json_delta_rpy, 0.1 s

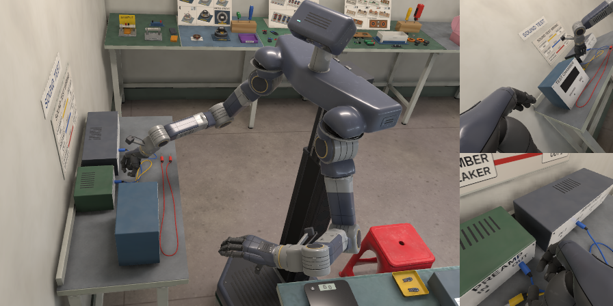R 589 -341 75, 41 30 -86, 23 -95 -22, 13, tips 18 27 106, 18 66 108, 7 44 74, -10 40 66, -21 39 59. L 421 311 256, 27 -34 -90, -56 71 -44, 96, tips 15 12 123, 21 -106 124, 4 -106 125, -13 -107 122, -28 -104 102. Base. Camera 839 897 1198, -39 -68 -62, -89 44 9

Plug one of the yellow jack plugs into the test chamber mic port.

{"right": {"position": {"x": -3.3, "y": 3.5, "z": 1.3}, "rotation": {"roll": -1.0, "pitch": 0.0, "yaw": 4.0}}}
